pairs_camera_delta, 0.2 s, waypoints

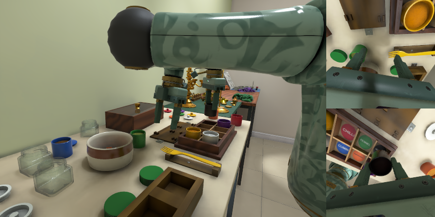R 210 -13 732, -3 97 23, -22 -23 95, 51. L 7 47 564, -17 98 10, 66 18 -73, 72. Base. Camera 265, 3 -97 -22

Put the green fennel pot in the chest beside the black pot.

R: position x=-1 y=+6 z=-1 rotation rx=-0.2 ry=+0.0 rz=+0.1 grip=-10 | L: position x=-42 y=+1 z=+5 rotation rx=+3.8 ry=-6.5 rz=-4.7 | base forward=+0 left=+0 turn_left=+0.0
